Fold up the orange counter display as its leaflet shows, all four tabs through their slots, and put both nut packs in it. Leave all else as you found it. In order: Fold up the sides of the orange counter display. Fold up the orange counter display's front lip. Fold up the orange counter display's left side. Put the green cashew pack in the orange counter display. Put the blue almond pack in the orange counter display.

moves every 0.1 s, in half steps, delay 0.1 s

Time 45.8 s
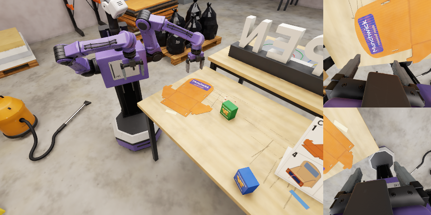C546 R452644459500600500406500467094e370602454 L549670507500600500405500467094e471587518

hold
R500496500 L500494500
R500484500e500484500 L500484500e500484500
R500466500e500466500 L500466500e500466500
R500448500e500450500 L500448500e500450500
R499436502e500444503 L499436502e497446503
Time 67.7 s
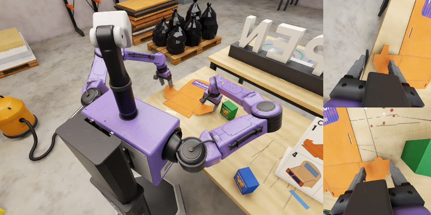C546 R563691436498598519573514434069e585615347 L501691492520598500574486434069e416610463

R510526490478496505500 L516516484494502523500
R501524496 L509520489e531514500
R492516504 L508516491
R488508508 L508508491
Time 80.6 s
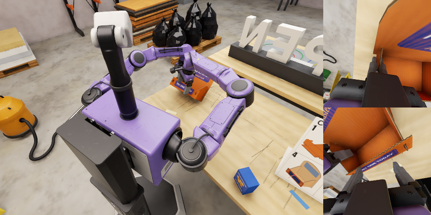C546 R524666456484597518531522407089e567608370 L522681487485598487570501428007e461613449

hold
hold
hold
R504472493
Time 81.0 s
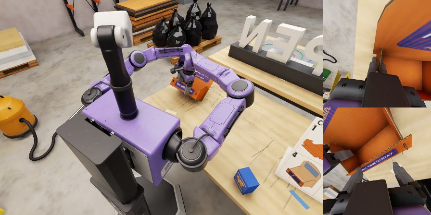C546 R524667456483597518531523408089e568608370 L522682487485598487570502429007e461613449

R501434480
R512410458 L500494497502502491500
R525414432 L502498501511500486500
R543432414 L503498503517500483500e455458517
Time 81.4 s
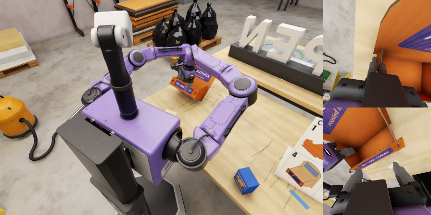C546 R525656452484597517530521407090e568603367 L522681487487598487569499428007e460612449

R554448404 L506498502518500481500
R559458401 L507502504522500477500
R562460400 L508504506526500472500
R562460400 L506508508530500467500
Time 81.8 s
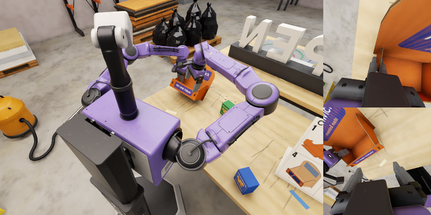C546 R534647436485597518530522407090e576598352 L524681487499600499569500428007e452605452

R561460398 L506510508531500466500
R561460398 L509514508532500464500
R560460399 L509514508532500464500
R562460400 L511516509531500466500e479464488
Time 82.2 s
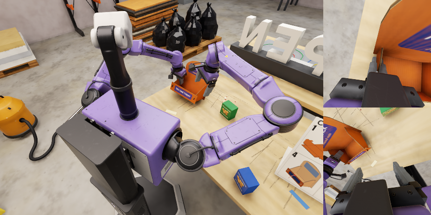C546 R545640418485597518530522407090e583598333 L525683489519596519569500428007e443596452

R559460404 L509516508530500467500e495464481
R552466416 L509516505526502472500
R539474434 L507512504522502477500
R523486459 L505508504514502483500
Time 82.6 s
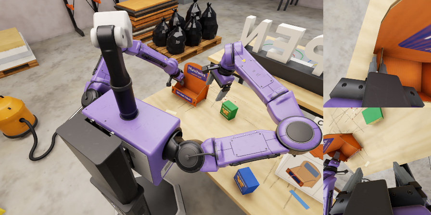C546 R555633403485597518530522407090e585600316 L527686490537586535569500427007e442590449

R511494481 L502506504509500489523
hold
hold
hold
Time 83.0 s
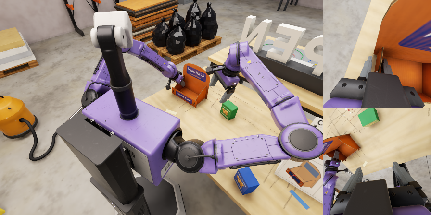C546 R557632399484597517530521407090e585601311 L527687491542582539569499427030e446586444

L498494496
L483466483
L466432469
L450400464
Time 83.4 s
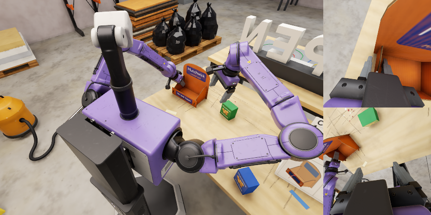C546 R557632399484597516530521407090e585601311 L526684489542582539569499427030e446584443

L444388467e393444482
L445384485e380464494
L448384506e380484504
L450382523e387496505
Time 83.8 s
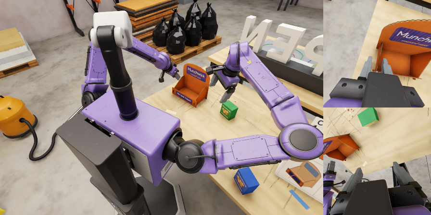C546 R557632399484597517530521407090e585601311 L516665485542581540569499427030e430574439

L450382532e398504504
L451380534
L452384536
L457398530
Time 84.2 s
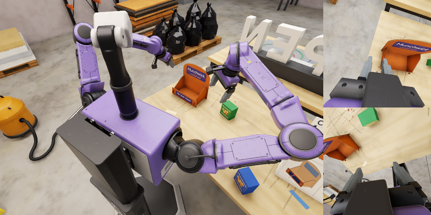C546 R557632399484597517530521407090e585601311 L507644490542582539569499427030e411574439

L467418524
L480450515
L491476508
hold
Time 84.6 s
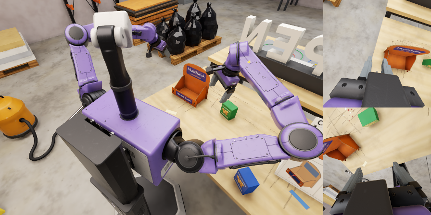C546 R557632399484597517530521407090e585601311 L502631494542582539569499427030e403574438

hold
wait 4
R503500500 L502500501
hold
hold
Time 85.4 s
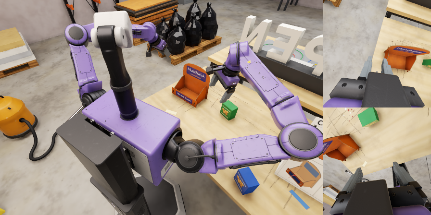C546 R557632399484597516530521407090e585601311 L502631494542582539569499427030e403574438

R500500500
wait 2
B500500496
B500500483
B500500466
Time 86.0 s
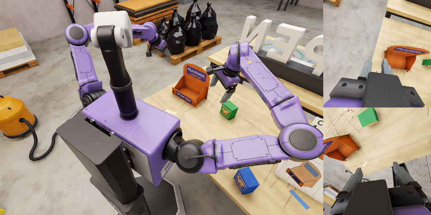C546 R558632398485597517529520407090e585601311 L503631494542582539568499427030e403574438

R503500497 L505500497 B500500449
B500500437
B500500431
R500500497 B500500432
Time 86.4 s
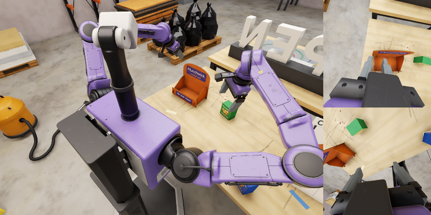C546 R565632382487597519515520403090e580601295 L526631485548582532556499417030e417574444

B500500437
B500500448
B500500463
R500500503 B500500481
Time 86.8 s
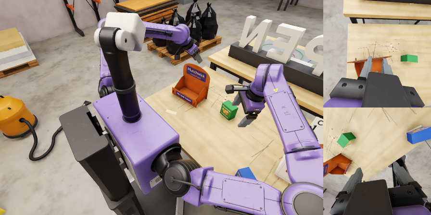C546 R570632363491597521498521402090e569601273 L549631471552582523542499409030e436574450

L497500503
L495500503
hold
hold
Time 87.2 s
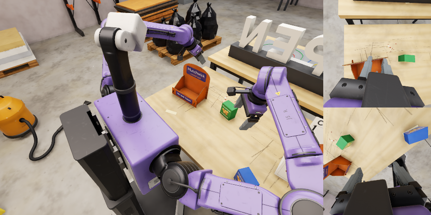C546 R571632361491597521496521402090e567601270 L552631470553582522540499408030e440574451

R500500500
hold
hold
hold
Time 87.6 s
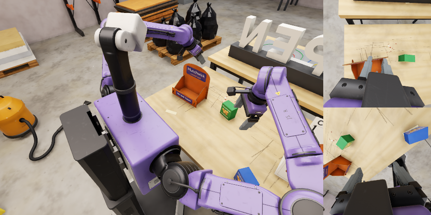C546 R571632362491597521496521402090e567601270 L551631470553582522540499408030e439574451

L500500500
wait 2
R502524476504524511497 L527500468502522507507
R505548450508550522495 L555502437505544512512
R509568430510568529500 L577502410507560516500
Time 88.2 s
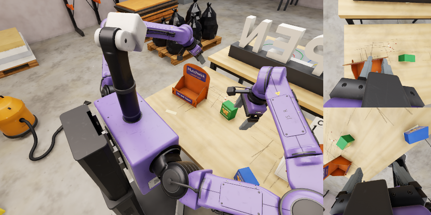C546 R571633361491597521493521402087e567602269 L552631469553582521537500407037e440574451

R513570422510572532497 L585502401506562518506
R511570424510572532500 L582502404506564518500e597528500
R508568428510572532500 L578506409506564518506e602534493
R508568428510572532500 L574518414506564515500e603540489
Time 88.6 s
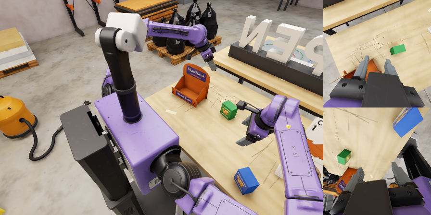C546 R573645348485593533449522416082e560618252 L566631453548587506501506400048e456577451

R510568428510570532495 L571534414506564515506e605544480
R513568425510570532500 L564556420506564518500e600554479
R513568428509570530500 L556574429506564518506
R511560436508564528500 L544592443506562518500
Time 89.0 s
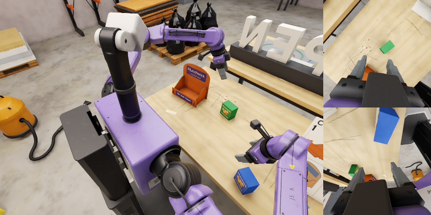C546 R574657335484587547416513448077e545635239 L579636437538592492461508408060e474585448

R509550448506552524500 L535602454506562515506
R507532467503532515500 L529606459506562515500
R503516484499514507497 L525606464506562515504
R500504497499504502497 L521592471506552515500
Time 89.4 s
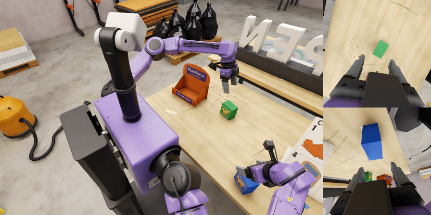C546 R576666325489583555402501479077e530646234 L586653428522596483429504430072e490598443

L515574479504540511500
L507542488503524505500
L502518494
hold
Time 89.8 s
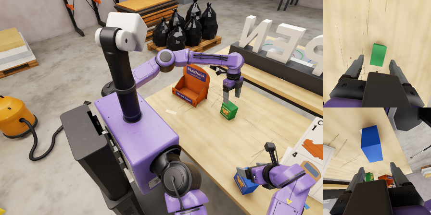C546 R576667325489583555402500481074e530646234 L589667424510598481412500452076e499609436

hold
hold
R503526497500498500500 L503518490500500500500
R502552494 L504540480500502500500
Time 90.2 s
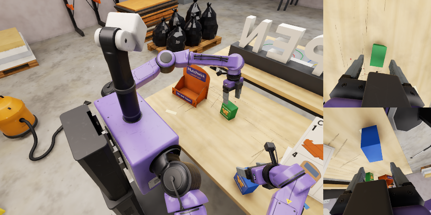C546 R576667325489583555402500481074e530646234 L589668424510598482412500453076e500609436

R502572494500498500500 L504568480
R502572494500498500500 L502578488e506536505
R503556497 L500566497
R501534498 L499540502
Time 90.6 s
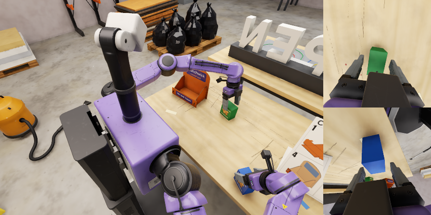C546 R577679324488583555402500480074e527647234 L590679421509598482411500454076e501613436

R500516500 L499516502
hold
hold
R500500500500500500460 L500500500500500500460
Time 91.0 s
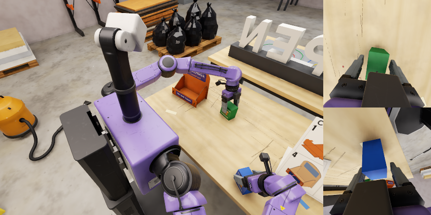C546 R577682324488583555402500480074e526648233 L590683421510598482411500454076e501616436

R499500502500500500460 L502500501500500500460
R497498500500500500460 L500500500500500500460
R497500500500500500490 L500500500500500500490
R500498500500500500490 L500500500500500500490
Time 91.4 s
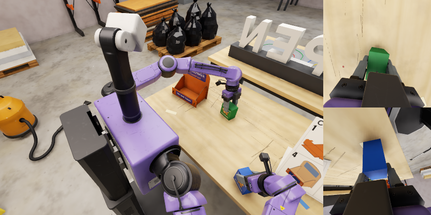C546 R577682324488583555402500480051e526648233 L590683421510598482411500454051e501616436

R500498500500500500490 L500500500500500500490
R500492503 L497492500
R498460509500498500500 L492458501500498500500
R494424523500494500500 L481418505500496500500
R484408554500492500500 L455394510500494500500
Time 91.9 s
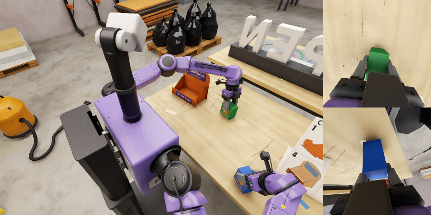C546 R577680324488583555402500479051e527648233 L589681421509598482411500454051e501615437

R474418585498488499500 L426396514500490500500e429414558
R469434607500486500500 L404410522500488500500e407418571
R467446618501486498500 L392424530499488502500
R466450620503486500500 L386440543499490502500
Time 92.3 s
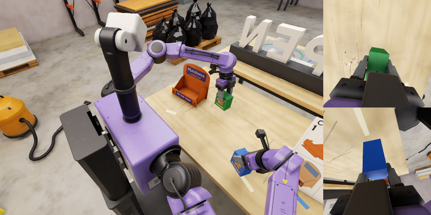C546 R573665339484583553404499472051e541640237 L577662424512598483415501448051e490601445

R466452620503486500500 L386454556499490502500
R466450620503486500500 L387470570499488502500
R467452621503488500500 L391482578499488502500e389490556
R467452621502488501500e566408602 L396492588499488502500e393504551
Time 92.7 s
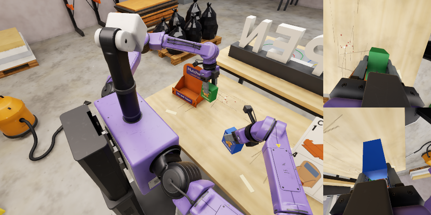C546 R567656360480583552407500463051e558623249 L557655434513598484418501442051e470592457

R467454621502486501500 L402496593500488503500e395514545
R468458624503486500500 L410498602500488503500
R466464625503486500500 L418500609500488503500
R465472627503486500500 L427500616499488502500
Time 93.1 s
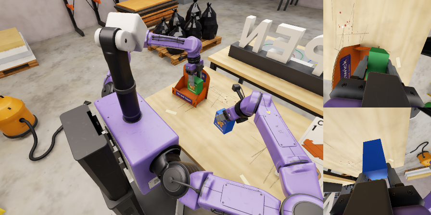C546 R561648382475583549410499456051e568607268 L540654450514598484423501436051e451593465

R467480628503486500500 L437500619500490500500
R467490628503486500500 L450500607500490500500
R467500628503488500500 L464500587502492501500e470522511
R467508628503488500500 L479500553
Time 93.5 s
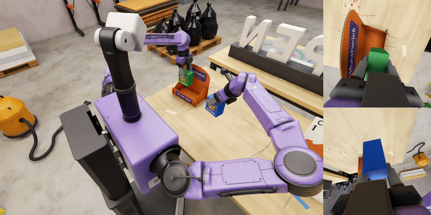C546 R555645404471583547415499448051e573599291 L530654470515598484427500432051e439597469

R467512628503488500500 L491498526
R468516627503486500500
R468518627503486500500
R468518627503486500500
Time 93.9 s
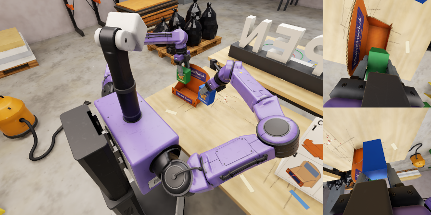C546 R549648426467583544419499441051e572599315 L528654475514598485428500431051e437599469

R470516621503488500500
R479510584
R490504544
R500500510 L500498497
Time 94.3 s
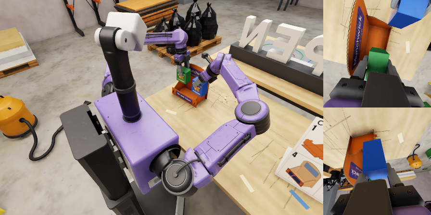C546 R543650445464583542424499436051e565604337 L528654475514598485428500431051e437599469

hold
hold
hold
hold
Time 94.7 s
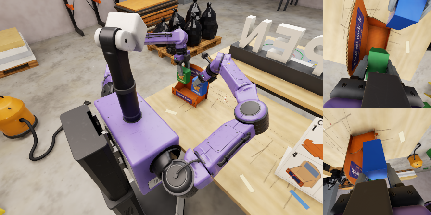C546 R544650446464583543423500436051e565604338 L528654475514598485428500431051e437599469

R502500501
hold
hold
hold
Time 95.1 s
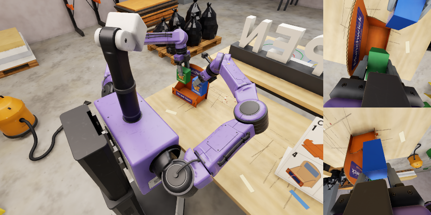C546 R544651446464583543423500436051e565604338 L528654475514598485428500431051e437599469

L501542498500498500500
L505586497
L507620495
L505622497500498500500
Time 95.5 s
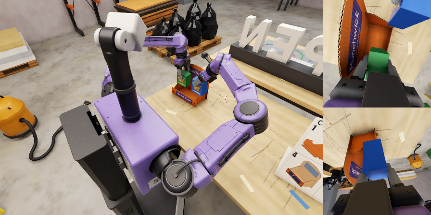C546 R544651446464583543423500436051e565604338 L529663474514598485429500430051e438601470

L503600497e511534512
L500572497e505530509
L500542497
L500522500
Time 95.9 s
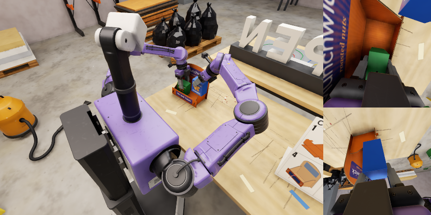C546 R544651446464583543423500436051e565604338 L529680474514598485429500430051e440607472

L500510500
L500506500500500500513
hold
hold
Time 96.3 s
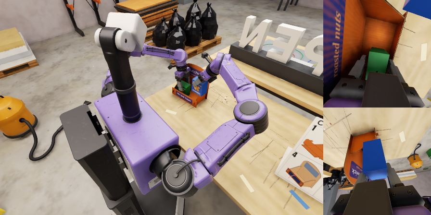C546 R544651446464583543423500436051e565604338 L529682474514598486429500430064e440608473

hold
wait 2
L498492499
L498460499
R498500506500498500500 L495422496
